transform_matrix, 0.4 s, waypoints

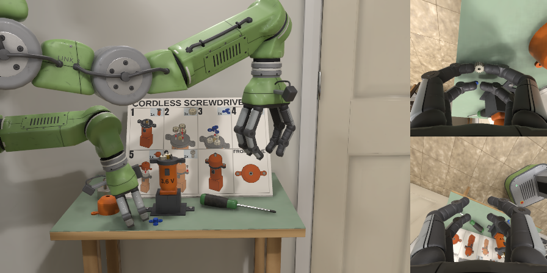R 488 -435 210, 0 0 -100, -88 48 0, 33, tips 18 -24 147, 18 24 147, -18 24 147, -18 -24 147. L 419 -132 4, 23 -19 -96, 64 77 0, 14, tips 18 16 130, 18 -14 131, -18 -10 131, -18 10 131. Base. Camera -253 -808 418, 80 56 -21, 57 -82 -1
right matrix: -0.476 -0.879 -0.001 0.488 -0.879 0.476 0.001 -0.435 -0.001 0.002 -1.000 0.210; gripper: 0.033; thumb: 0.018 -0.024 0.147; index: 0.018 0.024 0.147; middle: -0.018 0.024 0.147; ring: -0.018 -0.024 0.147
left matrix: -0.738 0.635 0.227 0.419 0.606 0.772 -0.190 -0.132 -0.296 -0.003 -0.955 0.004; gripper: 0.014; thumb: 0.018 0.016 0.130; index: 0.018 -0.014 0.131; middle: -0.018 -0.010 0.131; ring: -0.018 0.010 0.131
base: 0.000 0.000 0.000

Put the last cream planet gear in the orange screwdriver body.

right matrix: -0.476 -0.879 -0.002 0.488 -0.879 0.476 0.001 -0.435 -0.001 0.002 -1.000 0.210
left matrix: -0.738 0.635 0.227 0.419 0.606 0.772 -0.190 -0.131 -0.296 -0.003 -0.955 0.003; gripper: 0.000; thumb: 0.018 0.013 0.130; index: 0.018 -0.010 0.129; middle: -0.018 -0.005 0.129; ring: -0.018 0.005 0.129
